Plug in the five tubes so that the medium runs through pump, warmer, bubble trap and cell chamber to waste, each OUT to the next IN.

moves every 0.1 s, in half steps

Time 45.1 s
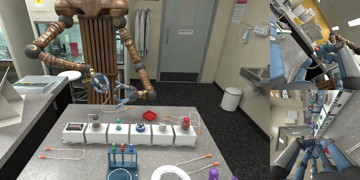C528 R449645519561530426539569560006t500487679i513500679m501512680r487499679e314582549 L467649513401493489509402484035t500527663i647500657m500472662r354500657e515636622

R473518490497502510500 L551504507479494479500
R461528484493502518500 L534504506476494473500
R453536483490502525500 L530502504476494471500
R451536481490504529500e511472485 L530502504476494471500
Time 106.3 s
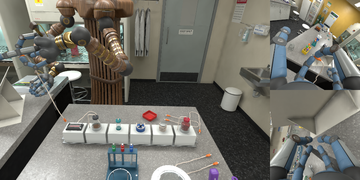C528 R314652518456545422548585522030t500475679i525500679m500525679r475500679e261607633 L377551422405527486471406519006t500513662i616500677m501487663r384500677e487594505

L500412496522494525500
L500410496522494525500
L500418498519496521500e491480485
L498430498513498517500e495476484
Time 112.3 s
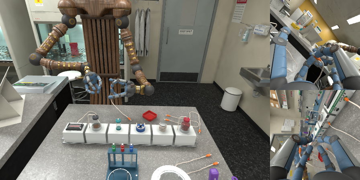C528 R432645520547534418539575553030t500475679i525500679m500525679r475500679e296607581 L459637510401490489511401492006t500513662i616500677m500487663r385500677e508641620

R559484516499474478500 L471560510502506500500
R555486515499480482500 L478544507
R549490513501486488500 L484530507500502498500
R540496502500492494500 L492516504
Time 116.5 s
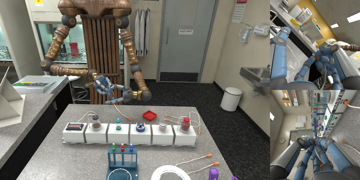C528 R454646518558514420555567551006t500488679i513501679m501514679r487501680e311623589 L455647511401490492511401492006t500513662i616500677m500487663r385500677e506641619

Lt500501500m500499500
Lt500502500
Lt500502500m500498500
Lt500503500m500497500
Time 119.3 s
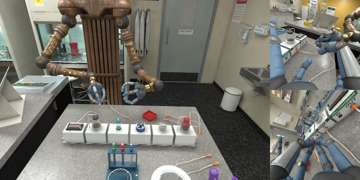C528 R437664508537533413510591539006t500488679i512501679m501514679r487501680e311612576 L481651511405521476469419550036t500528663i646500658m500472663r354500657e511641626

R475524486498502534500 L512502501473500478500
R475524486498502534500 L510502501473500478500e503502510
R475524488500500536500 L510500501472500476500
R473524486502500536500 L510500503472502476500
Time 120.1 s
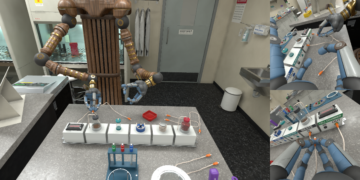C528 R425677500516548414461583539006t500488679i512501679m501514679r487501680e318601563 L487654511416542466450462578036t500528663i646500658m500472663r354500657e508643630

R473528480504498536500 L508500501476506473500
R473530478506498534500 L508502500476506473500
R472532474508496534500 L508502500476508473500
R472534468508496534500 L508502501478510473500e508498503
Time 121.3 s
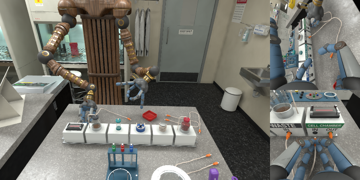C528 R415693481498558418430558542006t500488679i512501679m501513679r487501680e332593554 L492656509433562459458514590036t500528663i646500658m500472663r354500657e506644633

hold
hold
hold
hold
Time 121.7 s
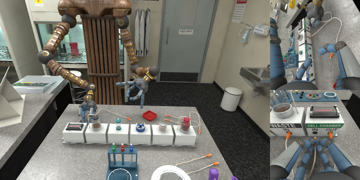C528 R415693481498558418430558542006t500488679i512501679m501513679r487501680e332593554 L492656509433562459458514590036t500528663i646500658m500472663r354500657e506644633

hold
R500498496490500499500
R499498488482500499500
R499498490484500501500
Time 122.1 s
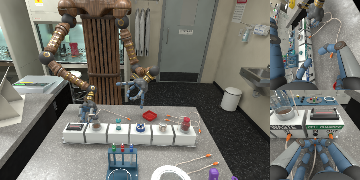C528 R416693479499552415430561538006t500488679i512501679m501513679r487500680e333595555 L492656509433562459458513590036t500528663i646500658m500472663r354500657e506644633

R497496490488500501500
R498498492
R498498492
R497496490498500500500
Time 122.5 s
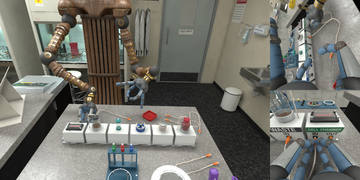C528 R415693476498548412430562535006t500488679i512501679m501513679r487501680e335596555 L492656509433562459458513590036t500528663i646500658m500472663r354500657e506644633

R495496488
R495496490
hold
hold
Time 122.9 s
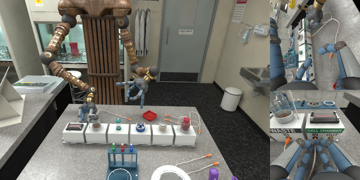C528 R415692476498548412430562535005t500488679i512501679m501513679r487501680e335596555 L492656510433562459458514590036t500528663i646500658m500472663r354500657e507644633

R495496490 L498498502
R495496486t500520487i471499480m499472480r531499479
R493496482t500529479i459499467m499460468r543499466
R493494478i459499466m500459467r544499465
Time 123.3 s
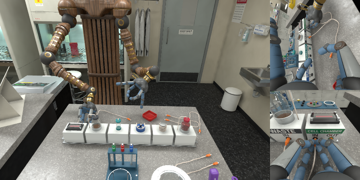C528 R415692475499548412430562535004t500489678i511501679m500513678r487501679e335596555 L492656510433562459458514590036t500528663i646500658m500472663r354500657e507644633

R492494474t500528479
R490494471498502500500t500528479r544499464
R490494473
R490492471
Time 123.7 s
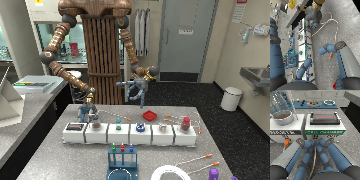C528 R415692474499549413430562536003t500490678i510502678m500513679r487501679e335596554 L492656510433562459458514590036t500528663i646500658m500472663r354500657e507644633

hold
R490494473
R493496484
R496498498
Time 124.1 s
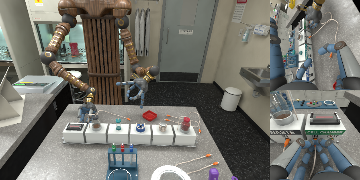C528 R415692474498548412430562536003t500490678i511502678m501513679r487501679e335596555 L492656510433562459458513590036t500528663i646500658m500472663r354500657e507644633

R498500506
R499500510
R499500512
hold
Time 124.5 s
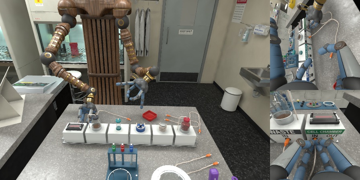C528 R415693474498547412430562535000t500491677i510500678m505510677r488499679e335596555 L492656509433562459458513590036t500528663i646500658m500472663r354500657e506644633

hold
Rm495462468r541503466
R498498502500500500500
hold
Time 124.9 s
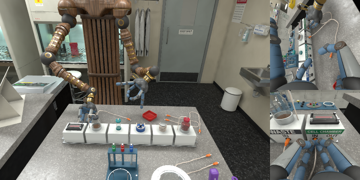C528 R415692475498547412430563535000t500493676i509500677m505511678r489498679e335596555 L492656509433562459458514590036t500528663i646500658m500472663r354500657e506644633

hold
Rt500525481
R498498502
hold
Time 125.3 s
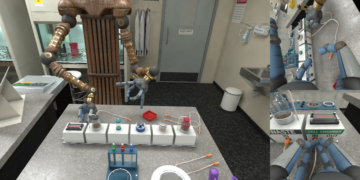C528 R415692475498547412430563535000t500493676i510500678m504512678r489499679e335596555 L492656510433562459458513590036t500528663i646500658m500472663r354500657e506644633

hold
hold
hold
R498500504t500520485i466500473m496466473r536501471 L500506500498502494500
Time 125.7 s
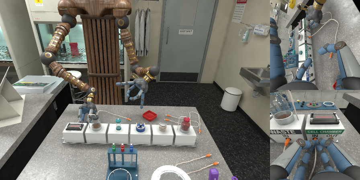C528 R415692475498547412430563535000t500493676i510500678m504512678r489499679e335596555 L493657509433562459458514590036t500528663i646500658m500472663r354500657e506644633

R498502506t500505494i486500488m496484487r517501486 L500516496497506486500
R498502506502500500500t500488501i508500499m496506499r494502498 L500522494499512478500
Rt500484502i515501501m496513501r487502500 L500524494498516474500
Rm495515502r486503501 L500526494496518470500
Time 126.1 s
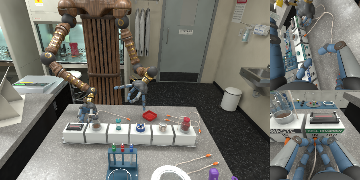C528 R415693475498548412430562535020t500480678i519500677m501519677r482500677e335596555 L493663508441572464470522593036t500528663i646500658m500472663r354500657e510642631

R500496504t500492502m496513503 L502524496496518468500
R499482514m499504501r496500501 L500522496498520470500
R498466528500500498500 L498520496500520470500
R497452542499504490500m501498500 L498520496500522470500e541478475
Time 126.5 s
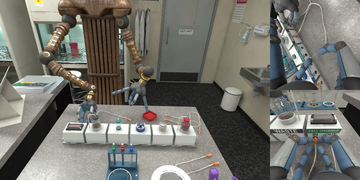C528 R416688480498548412431563536031t500475679i525500679m499526679r475500679e333595555 L494668507454584472491527596036t500528663i646500658m500472663r354500657e516639627

R493442551499508482500r501500500 L498520496500522472500
R491444549499512476500 L498520498502522472500
R489450543496514470500 L498520498504524472500
R488458539496516466500 L498522496504524472500
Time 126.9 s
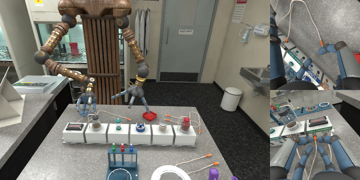C528 R414677490500547412449576541030t500475679i525500679m500525679r475500679e322595558 L495674506469593481515525596036t500528663i646500658m500472663r354500657e523635621

R488462537498516466500 L498522496504524474500
R486464535498514466500 L498522498506526476500
R484464533498514466500 L500522498508526475500
R486466533498516466500 L496524498508526475500
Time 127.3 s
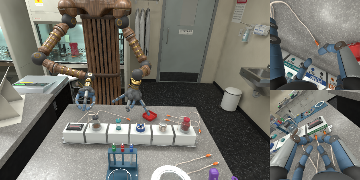C528 R411670496502547412471585544030t500475679i525500679m500525679r475500679e313600565 L495679505482598490535516592036t500528663i646500658m500472663r354500657e529629613

R486468533498516466500 L496528498508526475500
R486466533500514466500 L498534498509526477500e513470451
R486466535500514466500 L498538498509522481500
R486464535498514468500 L498548500507514488500
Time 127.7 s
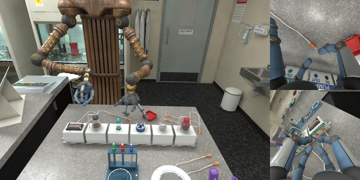C528 R408661504504546411503589546030t500475679i525500679m500525679r475500679e305605573 L495688504499600500555501584036t500528663i646500658m500472663r354500657e531624604

R484464537500514468500 L498556500
R484464535500512472500 L500550500
R488468535499510478500 L500534502
R490472529499508484500 L498516504
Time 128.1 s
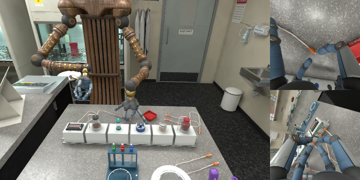C528 R406654512506546411524586546030t500475679i525500679m500525679r475500679e299609582 L496698504500600501556499583036t500528663i646500658m500472663r354500657e528625603

R491478521499506488500 L498504502
R495488512
hold
hold
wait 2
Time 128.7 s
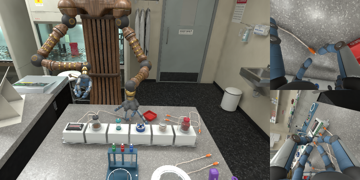C528 R405652514506545411528585545030t500475679i525500679m500525679r475500679e297610584 L495699504500600500555500583036t500528663i646500658m500472663r354500657e528625603

L500496502
hold
hold
hold
L498508500t500495500m500506500
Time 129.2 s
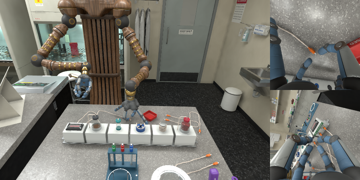C528 R405652514506545411528585545030t500475679i525500679m500525679r475500679e297610584 L496698504500600500555500583036t500528663i646500658m500472663r354500657e528625603

L496516500
L496518500498500500500t500495500m500506500
L498516500t500495500m500506499
L498512502t500495500m500506500
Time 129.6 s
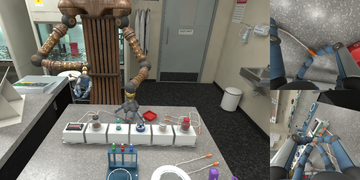C528 R405652514506545411528585545030t500475679i525500679m500525679r475500679e297610584 L495702504500600500555500583023t500521663i646500658m500479663r354500657e527626604

L498506502t500495500m500506500
L498502502t500495500m500505500
Lt500495500m500506500
Lt500495500m500506500
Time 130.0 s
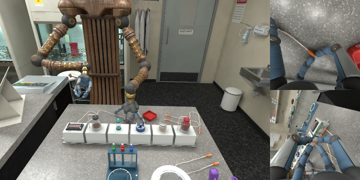C528 R405652514506545411528585545030t500475679i525500679m500525679r475500679e297610584 L495704504500600499555500583012t500516663i646500658m500485663r354500657e527626604

Lt500499499m500501499
Lt500497497i499500501m500506495r503500502
Lt500493494i495500504m500511490r507500506
Lt500491493i492500507m500514489r508500506
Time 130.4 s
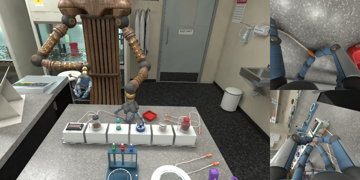C528 R405652514506545411528585545030t500475679i525500679m500525679r475500679e297610584 L495704504500600499555500583007t500514662i645500659m500488662r357500659e527626604

L500496502i492500506r508500506
L500480502i492500506r508500506e509490491
L498458502500502502500i492500506m500512491r508500505
L496440504500504506500i492500505r508500505
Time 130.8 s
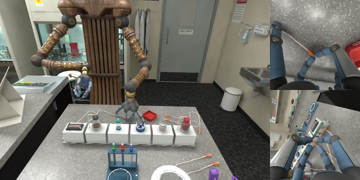C528 R405652514506545411528585545030t500475679i525500679m500525679r475500679e297610584 L495699504499600499556501583006t500513662i635500667m500488662r366500667e528625603

L496430504499506512500i492500505r508500505
L492432504497508522500i492500505r508500505
L488442505498512530500i492500505r507500504
L486450505496514532500i492500504r508500504
